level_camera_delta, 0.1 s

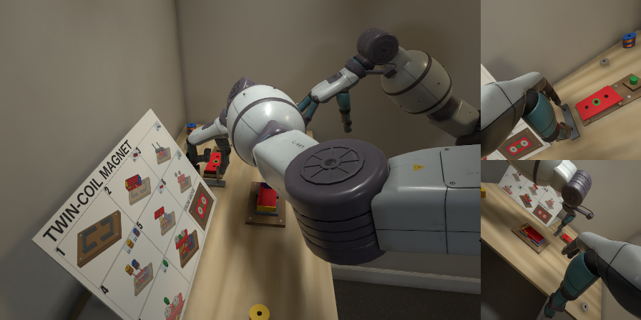R 240 417 828, 0 100 0, -100 0 -7, 119, tips 21 -14 152, 30 130 154, 6 130 155. L -90 511 762, 0 100 0, 99 0 -12, 37, tips 21 -18 153, 21 -97 155, 9 -54 84. Base. Camera 570, 0 54 84, 100 0 0

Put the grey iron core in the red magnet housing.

R500500500t500500500i500500500m500500500 L504482498500505500485t501478497i503522497m500500496 B500500500
